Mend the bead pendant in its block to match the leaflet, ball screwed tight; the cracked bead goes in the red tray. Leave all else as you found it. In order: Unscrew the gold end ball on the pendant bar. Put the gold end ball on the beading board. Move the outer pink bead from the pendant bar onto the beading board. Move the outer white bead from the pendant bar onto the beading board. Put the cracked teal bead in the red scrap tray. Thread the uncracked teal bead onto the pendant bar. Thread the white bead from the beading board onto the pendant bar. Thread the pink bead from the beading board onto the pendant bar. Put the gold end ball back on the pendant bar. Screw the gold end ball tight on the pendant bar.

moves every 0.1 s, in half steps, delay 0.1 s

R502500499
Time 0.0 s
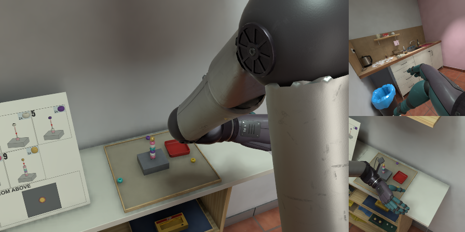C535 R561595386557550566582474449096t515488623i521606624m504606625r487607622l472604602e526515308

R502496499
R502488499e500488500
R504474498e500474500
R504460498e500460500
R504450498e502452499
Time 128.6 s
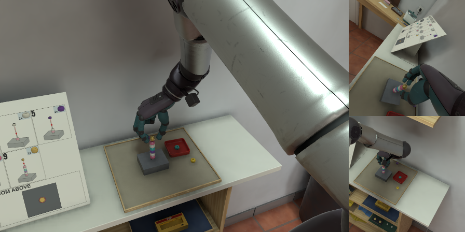C535 R488624409500600501404500472021t515529624i524565626m506565625r490540566l479539560e510515353

R503500501499416498500t500504500i500494499m500496500
R502500499499452498500t500504500i500494499m500496500
Rt500504500i500494500m500496500
R502498499t500504500i500501500m500496500
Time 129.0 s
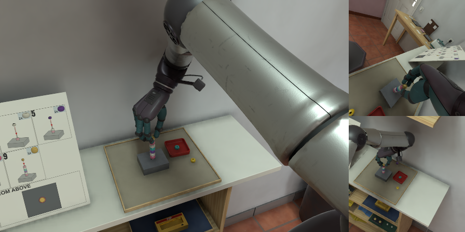C535 R488625409500600500433500426011t515534624i524558625m506560625r490540566l479539560e510526358

Rt499500500i500499500m501500500
Rt500504499i499498499m500498499r500500499l500500499
R502500499500516500500t501507497i499494498m500497498r500500497l501500497
R502500499501544502500i499495498m500496498
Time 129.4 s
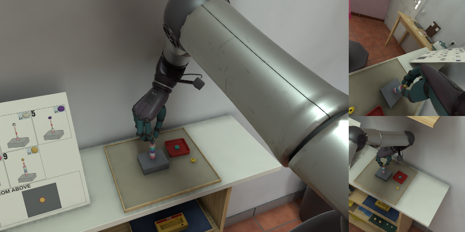C535 R488624409500600500434500425007t515535624i524557626m506559625r490540565l478539559e510527358

R504498498501576502500t501507498i499495498m500495498r500500497l501501497
R503498496501602502500r500500497l501501497
R503498496500616500500i499495499
R503498496500622500500t501508497r500500497l500500498
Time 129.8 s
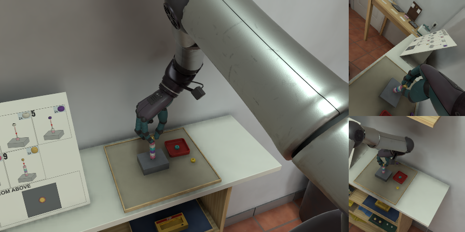C535 R488625409500600500407500462006t515536624i524556625m506558625r490540561l479540555e510519355

R504498496500624500500t501510497i499494498m499495498r500501497l500500498
R504498496500624500500t501511497l500500498
R503500496500624500500r500501498l500501498
R501500497500622500500m500495498r500501498
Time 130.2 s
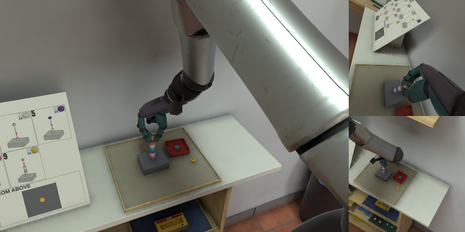C535 R488625409499600500407500536005t515537624i524555625m506557625r490541558l479540553e508507348

R501500497500622500500l500501499
R499498498501622497500e432488427
R498498496501624497500r499501499l500501499
R499498498501624497500
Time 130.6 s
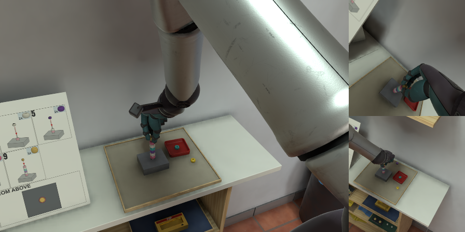C535 R488625408499600500455500589004t515537624i524556625m506557625r490541557l478541552e502500338

R499500498502624499500
R498500501500624500500
R498500501500624500500e450546471
R500500500500624500500
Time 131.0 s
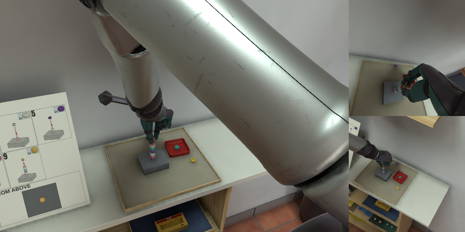C535 R487625408499600500529500596004t515537624i525556625m506557625r490542556l478542551e488504325

R500500500501622497500
R501500502499622498500e486568534
R501500502499608498500t501505498i499497499m500498499
R504500503497580499500t500499500i500499500m500499500
